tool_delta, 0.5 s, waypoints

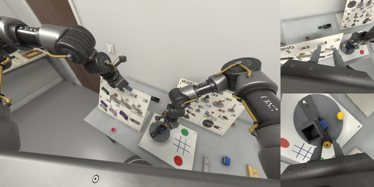R 183 639 248, 0 100 1, -33 -1 94, 35. L -68 371 360, 41 86 29, 58 0 -82, 40. Base. Head 5 50. Camera 725, 0 77 64, 100 0 0

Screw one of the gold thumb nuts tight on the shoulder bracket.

R501501500500500427465 L500500500 B500500500
